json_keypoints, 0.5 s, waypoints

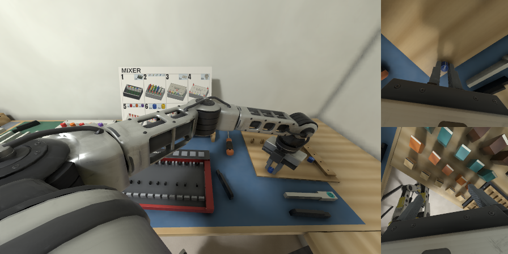R 293 -407 247, 0 0 -100, 0 -100 0, 110. L 538 4 26, 0 0 -100, -27 -96 0, 18. Base. Head 40 37. Camera 106 56 455, 61 51 -61, 64 -77 0
{"right": {"points": [292.8, -407.1, 367.1, 292.8, -342.1, 247.0, 292.8, -472.1, 247.1]}, "left": {"points": [537.5, 4.2, 146.2, 532.6, -14.0, 26.2, 542.8, 22.1, 26.2]}, "base": [0.0, 0.0, 0.000], "head": [0.699, 0.650]}

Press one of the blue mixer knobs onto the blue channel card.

{"left": {"points": [537.1, 4.9, 216.9, 537.0, -4.5, 96.9, 536.5, 15.5, 97.0]}}
